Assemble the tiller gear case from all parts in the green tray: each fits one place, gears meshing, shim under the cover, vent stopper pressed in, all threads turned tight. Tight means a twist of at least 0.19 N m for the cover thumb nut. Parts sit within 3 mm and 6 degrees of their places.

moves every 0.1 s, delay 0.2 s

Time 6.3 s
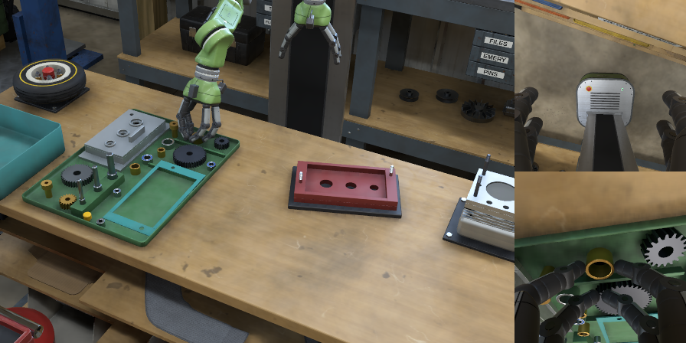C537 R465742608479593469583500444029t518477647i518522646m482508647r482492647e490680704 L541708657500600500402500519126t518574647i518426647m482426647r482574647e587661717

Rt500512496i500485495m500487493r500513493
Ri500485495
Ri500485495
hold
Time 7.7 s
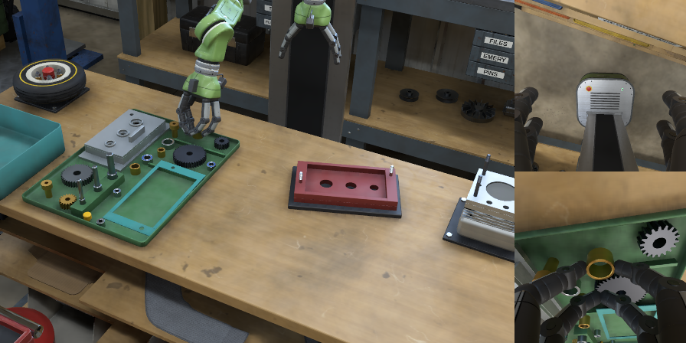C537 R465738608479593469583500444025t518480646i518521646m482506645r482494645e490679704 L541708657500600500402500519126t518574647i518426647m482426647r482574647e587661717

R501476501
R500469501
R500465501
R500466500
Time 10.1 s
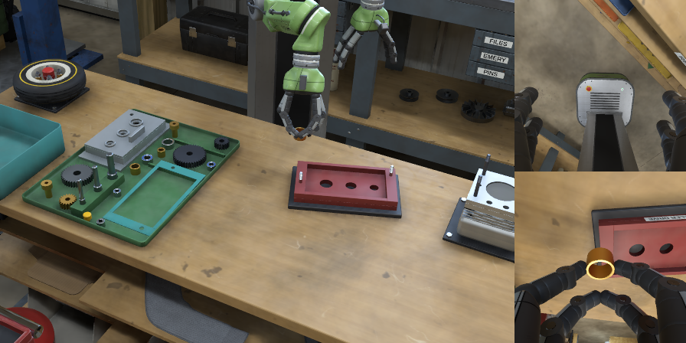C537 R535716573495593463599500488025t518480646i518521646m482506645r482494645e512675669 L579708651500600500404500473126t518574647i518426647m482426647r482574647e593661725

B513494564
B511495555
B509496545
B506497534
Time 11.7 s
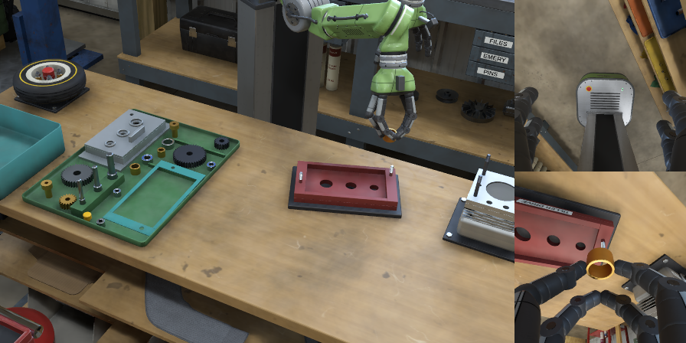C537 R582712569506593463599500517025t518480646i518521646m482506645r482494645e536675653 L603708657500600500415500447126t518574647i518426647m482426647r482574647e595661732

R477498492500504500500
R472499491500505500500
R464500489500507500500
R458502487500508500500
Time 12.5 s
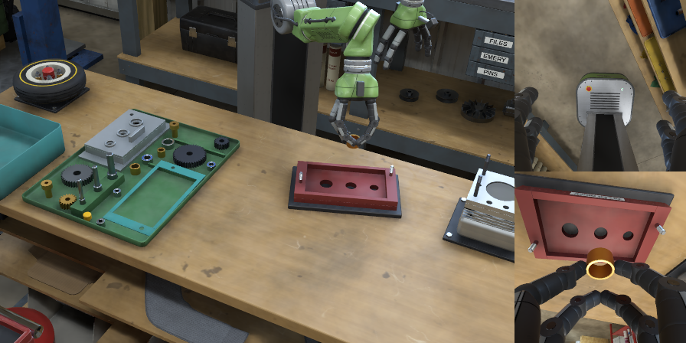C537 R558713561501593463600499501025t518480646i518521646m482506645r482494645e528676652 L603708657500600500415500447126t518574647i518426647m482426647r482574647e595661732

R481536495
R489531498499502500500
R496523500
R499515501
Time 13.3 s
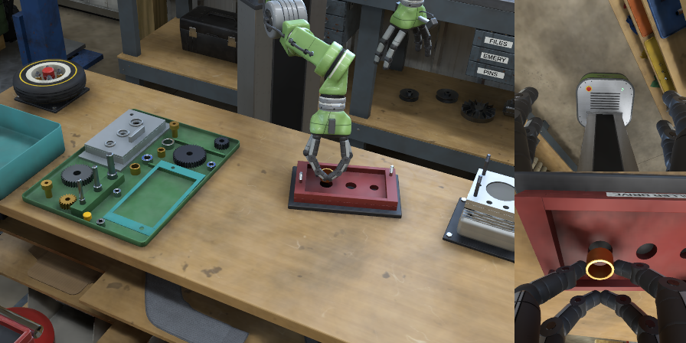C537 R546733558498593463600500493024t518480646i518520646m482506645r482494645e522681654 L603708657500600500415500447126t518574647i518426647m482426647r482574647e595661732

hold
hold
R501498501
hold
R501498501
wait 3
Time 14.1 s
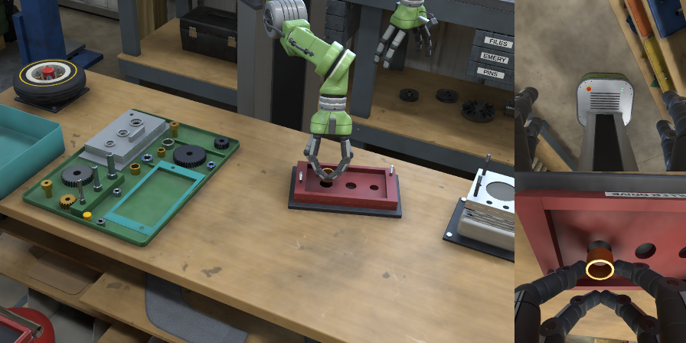C537 R546733558498593463600500493024t518480646i518520646m482506645r482494645e523681654 L603708657500600500415500447126t518574647i518426647m482426647r482574647e595661732

R500503502495500501500
R500508502491500502500
R500509503493500501500
R500505502
R499502502499500500500
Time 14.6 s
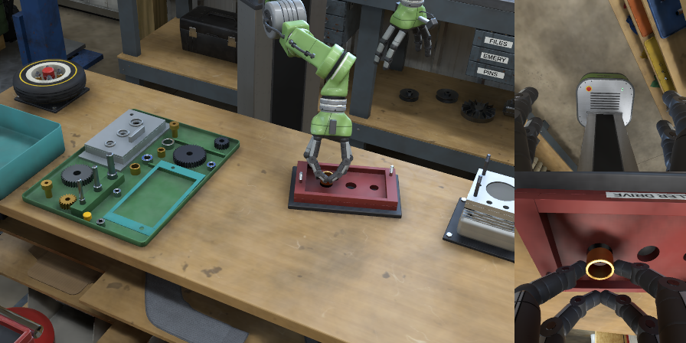C537 R546736558496590456600501493024t518480646i518520646m482506645r482494645e522682657 L603708657500600500415500447126t518574647i518426647m482426647r482574647e595661732

R499501503
R500500504
R500500504
R500500502503500500500
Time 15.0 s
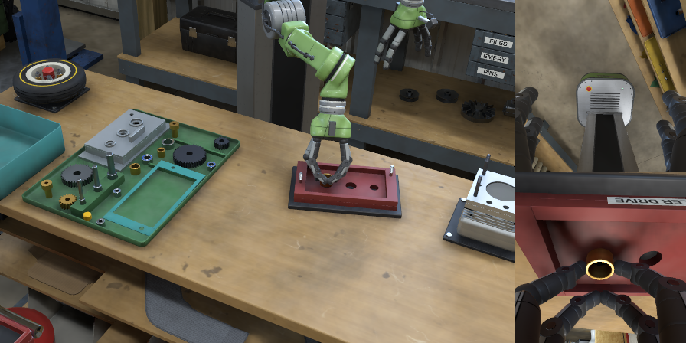C537 R546737558496589455600501493024t518480646i518520646m482506645r482494645e522683659 L603708657500600500415500447126t518574647i518426647m482426647r482574647e595661732

R500501499507500500500
R500502497508500500500
R500502497506500500500
R500501499504500500500
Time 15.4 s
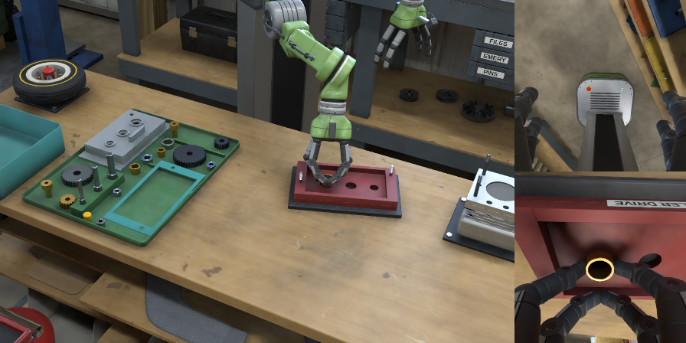C537 R546737559496591459600501493024t518480646i518520646m482506645r482494645e522683657 L603708657500600500415500447126t518574647i518426647m482426647r482574647e595661732

hold
hold
Rt500507498i500489497m500491496r500509496
Rt500502499i500496499m500497499r500503499
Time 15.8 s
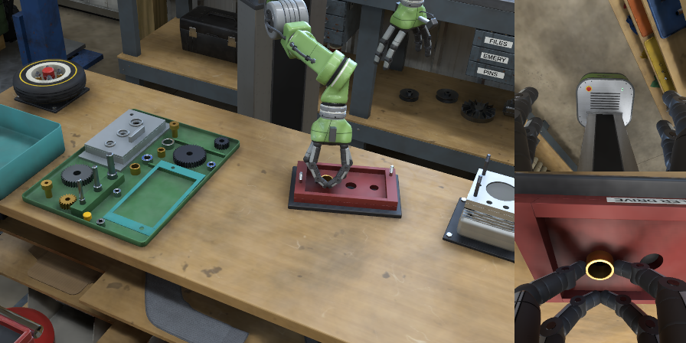C537 R546738558497593465600501494024t518480646i518520646m482506645r482494645e523681653 L603708657500600500415500447126t518574647i518426647m482426647r482574647e595661732

Rt500499500i500501500m500501500r500499500
Rt500499500i500501500m500501500r500499500
Rt500499500i500502500m500502500r500498500
Rt500498500i500503500m500502500r500498500
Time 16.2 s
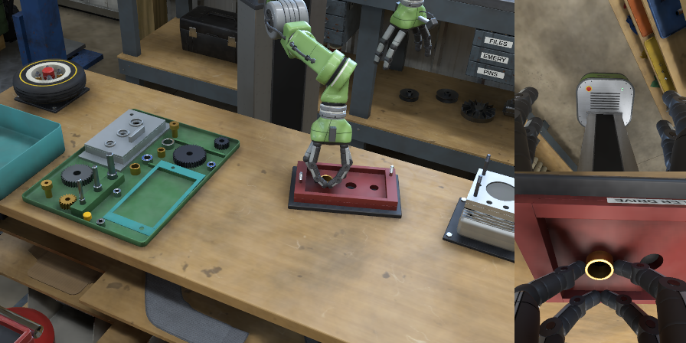C537 R546738558497593465600501494027t518478647i518521646m482507646r482493646e523681653 L603708657500600500415500447126t518574647i518426647m482426647r482574647e595661732

Rt500494500i500506500m500507500r500493500
Rt500495500i500508501m500514501r500486501
Rt500498500i500507501m500515501r500485501
Rt500502500i500506501
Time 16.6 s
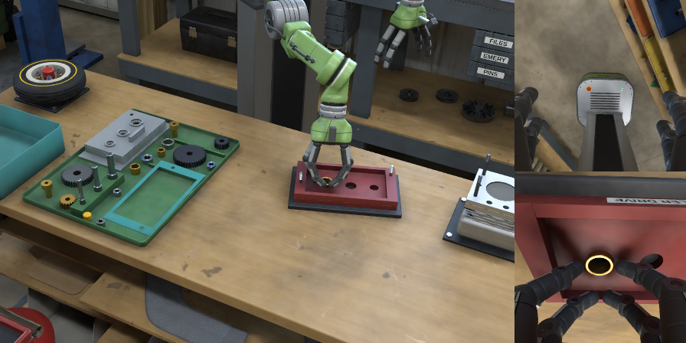C537 R546738558497593465600501494035t518474647i518525646m482511646r482489646e523681653 L603708657500600500415500447126t518574647i518426647m482426647r482574647e595661732

R500500501i500505501
hold
Ri500504501
hold
hold
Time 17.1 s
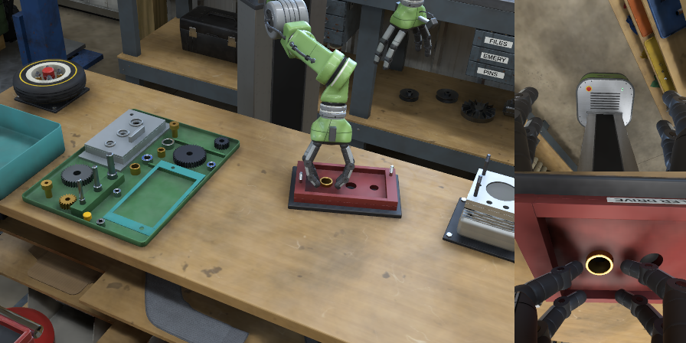C537 R546738558497593465600501494039t518475647i518530646m482524647r482476647e523681653 L603708657500600500415500447126t518574647i518426647m482426647r482574647e595661732

L500500501
R500500501 L500502501
Ri500504501e500505500 L500505501e500506499
R500499501e500509500 L500508501e500510499
Re500512500 L500511501e500512499
Ri500503500e501512499 L500513501e500513499
Re501514498 L500516501e500516500
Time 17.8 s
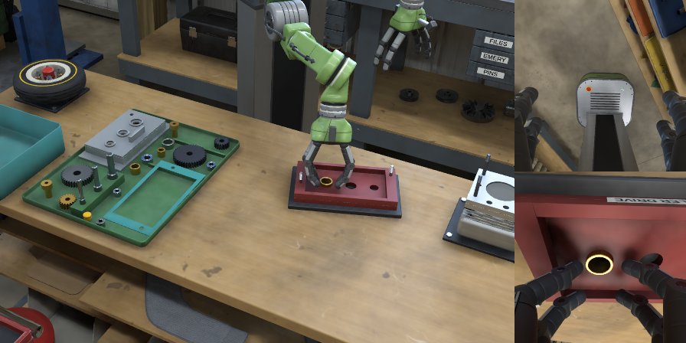C537 R546738558497593465600501494040t518475647i518531647m482524647r482476647e523682653 L603710657500600500416500447126t518574647i518426647m482426647r482574647e595664732

Re501515498 L500518501e500518500
Ri500501500e501514498 L500519501e500519500
Re501513498 L500520501e500519500
Re501512498 L500520501e501519499
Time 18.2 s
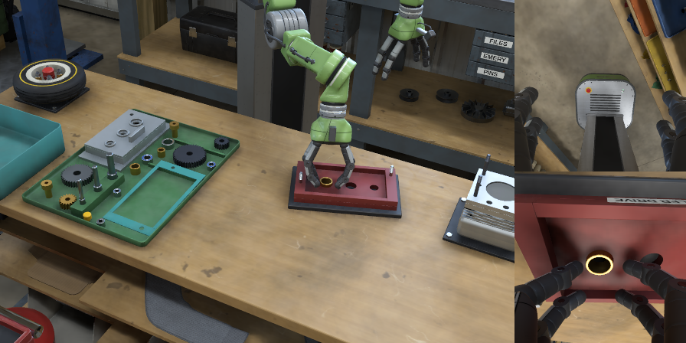C537 R546738558497593465600501494041t518475647i518532647m482524647r482476647e523688653 L603717657500600500415500447126t518574647i518426647m482426647r482574647e595670732

Ri500500501e501512497 L499517501e500517500
Re502512497 L499514501e501515499
Ri500499500e502512497 L500514501e501515499
Re502511497 L500515502e501516499
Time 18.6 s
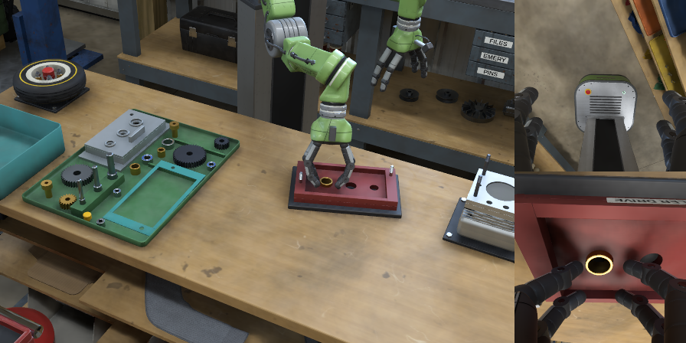C537 R546738558497593464600501494041t518475647i518532647m482524647r482476647e523694652 L603725657500600500416500447126t518574647i518426647m482426647r482574647e595678732

Ri500498500e502510497 L500514501e501514499
Re502509497 L500512501e501513499
Re501508497 L500511501e501512499
Re501507497 L500510501e501511499
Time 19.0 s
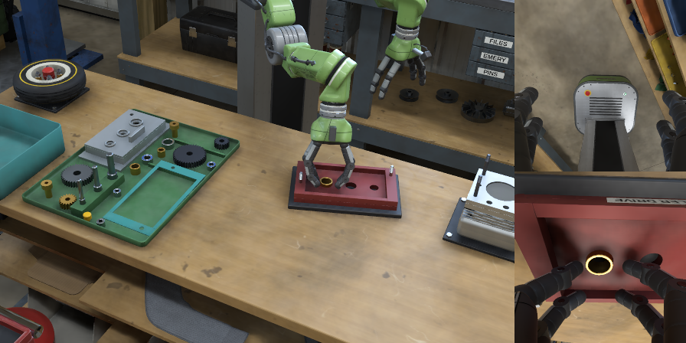C537 R546738558497593465600501494041t518475647i518532647m482524647r482476647e524698651 L603731657500600500415500447126t518574647i518426647m482426647r482574647e595684732

Ri500498500e501507498 L500510501e501509499
Re501506498 L500509501e501508499
Re501505498 L500507501e501508499
Re501505498 L499506501e501507499
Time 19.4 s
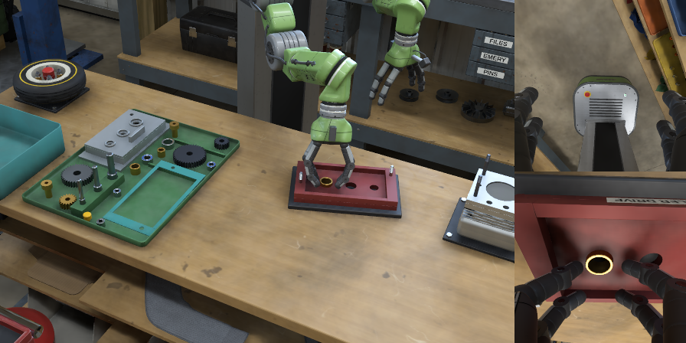C537 R546738558497593465600501494040t518475647i518531647m482524647r482476647e524702650 L603735657500600500415500447126t518574647i518426647m482426647r482574647e595688732

Ri500499499e501505498 L499506501e501507499
R500500501e501505498 L500506501e501507499
Ri500500499e501505498 L500506501e501507499
R500500501e501504498 L500506501e501506499
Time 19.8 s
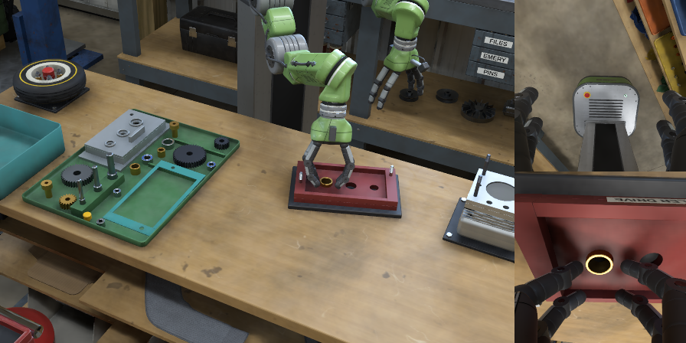C537 R546738558497593464600501494039t518475647i518530647m482524647r482476647e524704649 L603738657500600500416500447126t518574647i518426647m482426647r482574647e595692732

Ri500500501e501503499 L500505501e501505499
Ri500500501e501502499 L500504501e501504499
Re501502499 Le501503499
Re501502499 L500501501e501502499
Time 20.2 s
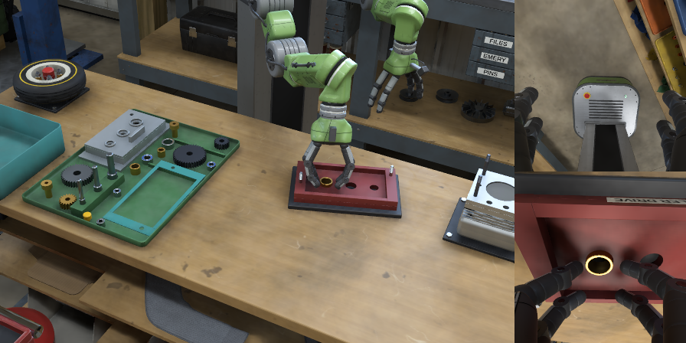C537 R546738558497593465600501493038t518475647i518529646m482524647r482476647e525706649 L603741657500600500415500447126t518574647i518426647m482426647r482574647e595694732

Re501502499 Le501502499
Re501502499 Le501501499
Re500502499 Le501501499
hold
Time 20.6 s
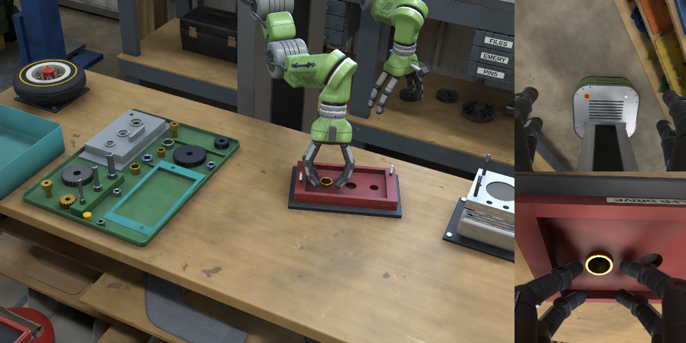C537 R546738558497593465600501494038t518475647i518529647m482524647r482476647e525706648 L603742657500600500415500447126t518574647i518426647m482426647r482574647e595695732

R499497501
R499489501
R497481501499501500500
R492476503499502500500i500498500
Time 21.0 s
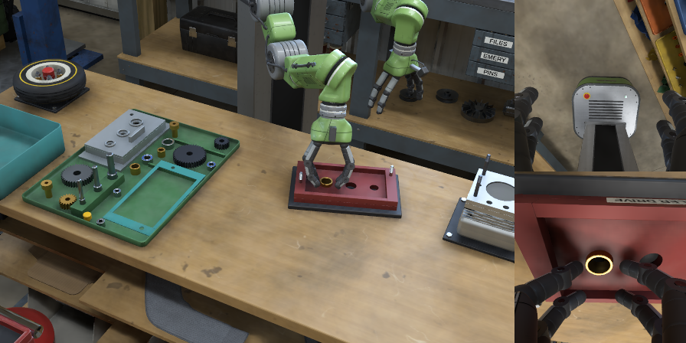C537 R546738558497594465600501494038t518475647i518529647m482524647r482476647e525707648 L603742657500600500416500447126t518574647i518426647m482426647r482574647e595695732

R481477506500505500500t500505500i500495500m500495500r500505500
R468481508500508500500i500495500
R457487510500511500500i500495500m500496500
R451494512500512500500i500495500
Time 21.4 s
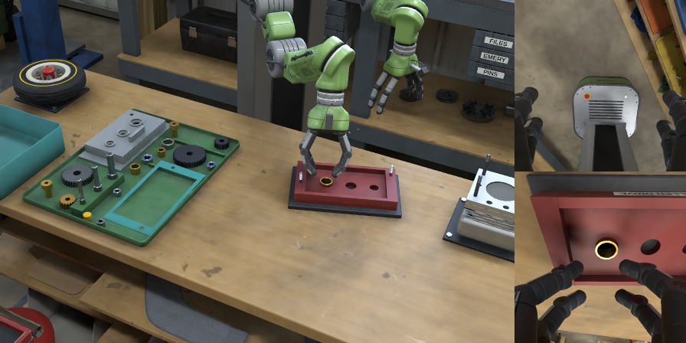C537 R544731558496593464600501492037t518475647i518528647m482524647r482476647e524705647 L603742657500600500415500447126t518574647i518426647m482426647r482574647e595695732

R448497513500513500500i500496500
R447499514500514500500
R447500513500514500500
R447500509500514501500
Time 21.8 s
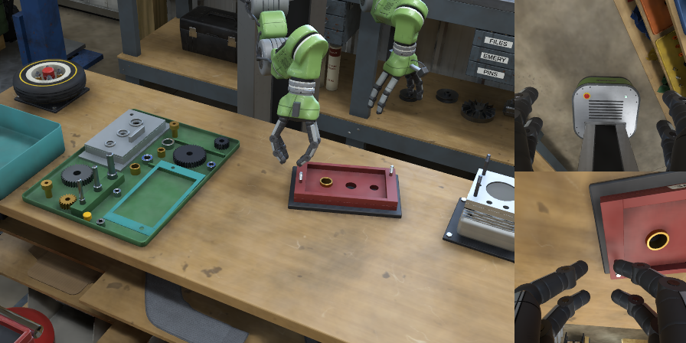C537 R526726563491593464597500477026t518480647i518522647m482520647r482480647e517707652 L603742657500600500415500447126t518574647i518426647m482426647r482574647e595695732

R446500506500514501500
R446499505500513501500
R446500507500513500500
R446500509500513500500
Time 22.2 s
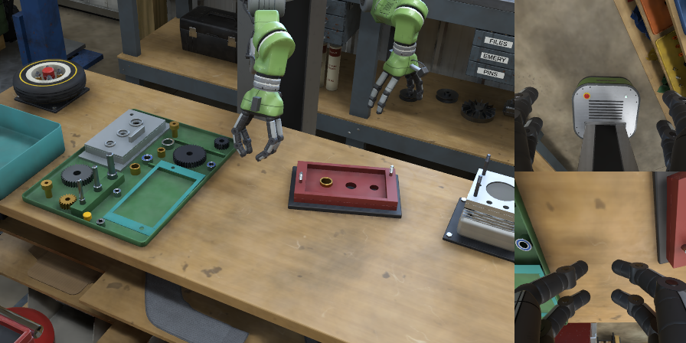C537 R501726568484593467590500456024t518480647i518520647m482520647r482480647e511708655 L603742657500600500416500447126t518574647i518426647m482426647r482574647e595695732

R447499511500513501500
R448499513500513501500
R449499516500513501500
R450499520500513501500
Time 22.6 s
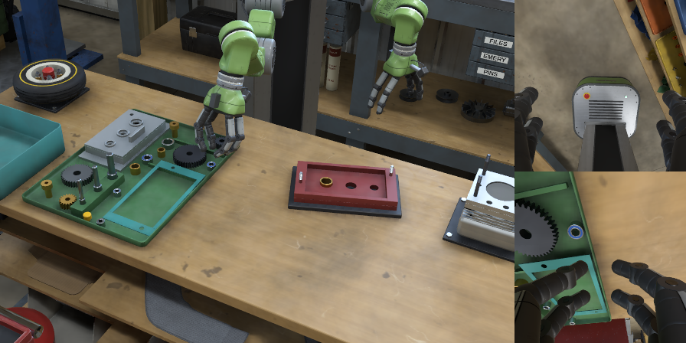C537 R481726572479593470581499442024t518480647i518520647m482520647r482480647e504708655 L603742657500600500415500447126t518574647i518426647m482426647r482574647e595695732

R452499524499513501500
R454499528499513501500
R459502530500512501500
R468506526500510501500
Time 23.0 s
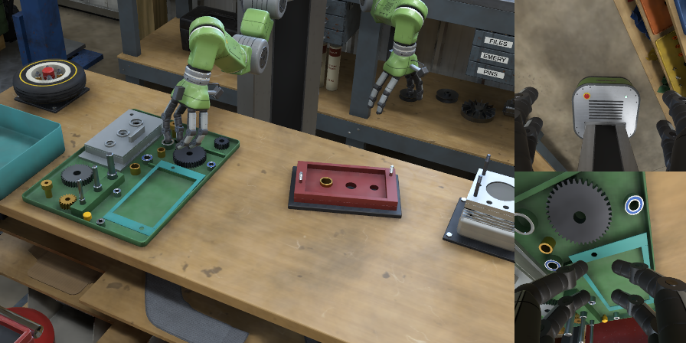C537 R460726579474593474569500428024t518480647i518520647m482520647r482480647e498709658 L603742657500600500415500447126t518574647i518426647m482426647r482574647e595695732

R478510520500507500500
R489511511
R497510504
R500506501
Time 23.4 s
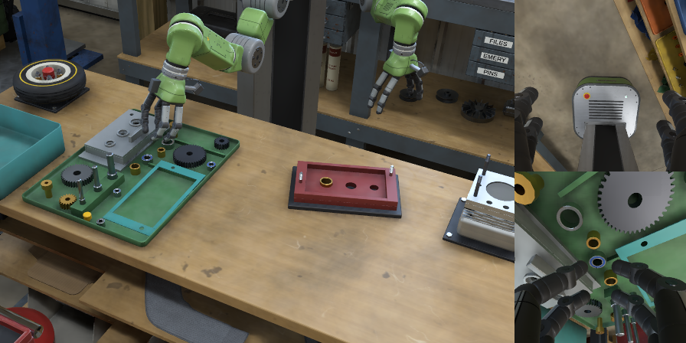C537 R443729591470593478556499417024t518480647i518520647m482520647r482480647e495710662 L603742657500600500415500447126t518574647i518426647m482426647r482574647e595695732

hold
R501499502
hold
R501501501
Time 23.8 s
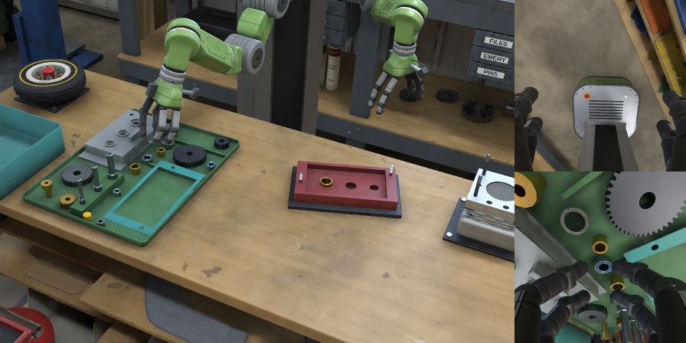C537 R442732592469593479556499417024t518480647i518520647m482520647r482480647e496712663 L603742657500600500415500447126t518574647i518426647m482426647r482574647e595695732

R500507501
R501512501
R500514501500501501500
R501514501
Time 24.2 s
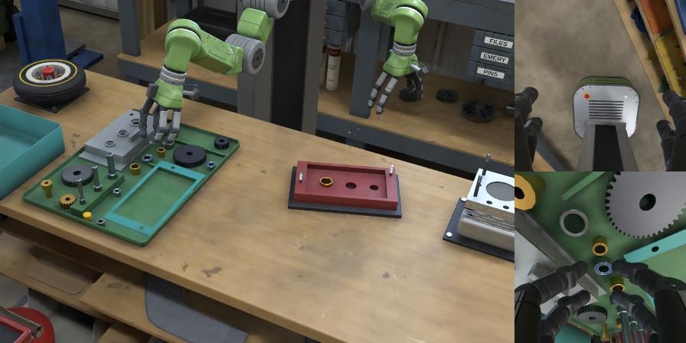C537 R443733592469593479556499417024t518480647i518520647m482520647r482480647e496712664 L603742657500600500415500447126t518574647i518426647m482426647r482574647e595695732

R501512501
R501509501
R500507501
R500504502
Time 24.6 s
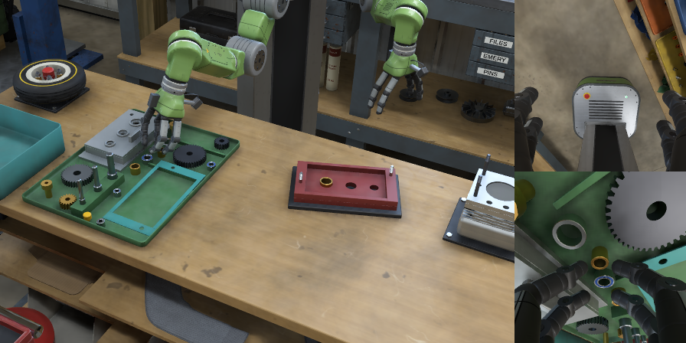C537 R443739592469593479555500416024t518480647i518520647m482520647r482480647e497714665 L603742657500600500415500447126t518574647i518426647m482426647r482574647e595695732

R500501502
hold
hold
Rt500504500i500495500m500495500r500505500
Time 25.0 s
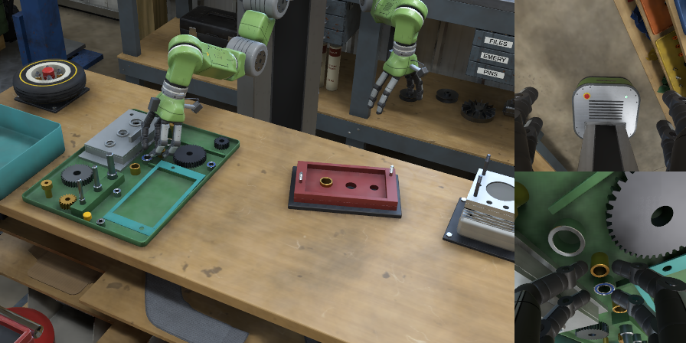C537 R443742592468593479555500417024t518480647i518520647m482520647r482480647e498715666 L603742657500600500415500447126t518574647i518426647m482426647r482574647e595695732

Rt500505500
Rt500505500i500495500m500494500r500506500
Rt500505500i500498500m500494500r500506500
Rt500500499i500499500m500494500r500506500
Rm500494500r500506500
